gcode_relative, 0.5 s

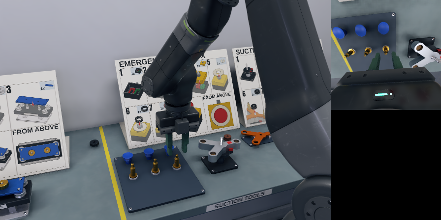R 488 -68 76, 0 0 -100, -40 -92 0, 33. Base. Camera 8 401 548, 67 -59 -46, -67 -75 -1

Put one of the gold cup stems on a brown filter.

G91 G1 X0.6 Y0.5 Z-31.7 A0.0 B0.0 C0.0 S28.3
